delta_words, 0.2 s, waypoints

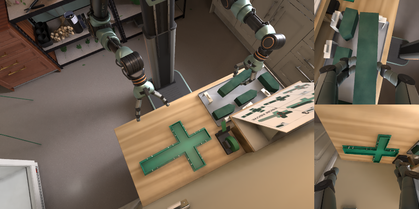R -73 697 244, 26 80 -54, 85 8 52, 126, tips 0 -75 146, 12 74 147, -12 74 147. L 397 819 462, -30 93 -23, -60 1 80, 41, tips 0 29 145, 12 -29 146, -12 -29 146. Base. Camera 943, -7 93 36, 100 7 0

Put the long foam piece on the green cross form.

R down 1 near 1 cw 1 L up 10 cw 1 close 14t500476491i500520494m500520494
